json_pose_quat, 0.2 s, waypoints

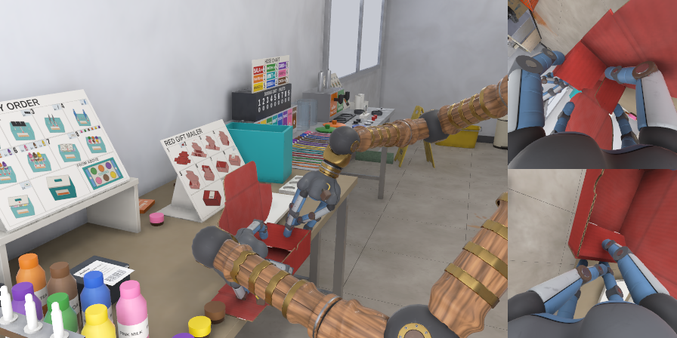R 669 -90 828, 35 24 -91, 87 -43 22, 0, tips 0 27 161, 34 6 190, -1 35 190, -32 4 190. L 706 118 814, 5 -84 -54, 0 54 -84, 98, tips 0 45 178, 79 1 181, 0 -73 179, -79 0 179. Base. Camera 266 1082 1377, 40 -87 -29, -91 -42 0
{"right": {"position": [0.669, -0.090, 0.828], "rotation": [0.007, -0.817, -0.533, -0.218], "gripper": 0.000, "thumb": [0.000, 0.027, 0.161], "index": [0.034, 0.006, 0.190], "middle": [-0.001, 0.035, 0.190], "ring": [-0.032, 0.004, 0.190]}, "left": {"position": [0.706, 0.118, 0.814], "rotation": [0.023, -0.011, 0.878, -0.477], "gripper": 0.098, "thumb": [0.000, 0.045, 0.178], "index": [0.079, 0.001, 0.181], "middle": [0.000, -0.073, 0.179], "ring": [-0.079, 0.000, 0.179]}, "base": [0.000, 0.000, 0.000]}

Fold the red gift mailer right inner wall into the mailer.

{"right": {"position": [0.670, -0.091, 0.821], "rotation": [0.000, -0.804, -0.557, -0.206], "thumb": [0.000, 0.028, 0.160], "index": [0.027, 0.003, 0.189], "middle": [-0.001, 0.032, 0.190]}, "left": {"position": [0.707, 0.119, 0.811], "rotation": [0.020, -0.013, 0.874, -0.486], "gripper": 0.105, "thumb": [0.000, 0.052, 0.179], "index": [0.075, 0.001, 0.182], "middle": [0.000, -0.072, 0.178], "ring": [-0.078, 0.000, 0.179]}, "base": [0.000, 0.000, 0.001]}
